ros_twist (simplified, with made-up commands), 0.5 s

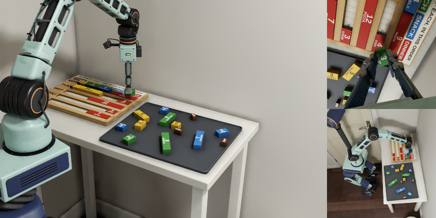R 568 158 84, -1 0 -100, 69 72 -1, 25. Base. Camera -548 -1069 845, 65 60 -46, 69 -73 1

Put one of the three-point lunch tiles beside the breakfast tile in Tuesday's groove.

twist: {linear: {x: -0.062, y: 0.166, z: -0.020}, angular: {x: -0.01, y: 0.00, z: -0.98}}
gripper: {position: 0.014}
cmd_vel: {linear: {x: 0.000, y: 0.000}, angular: {z: 0.000}}
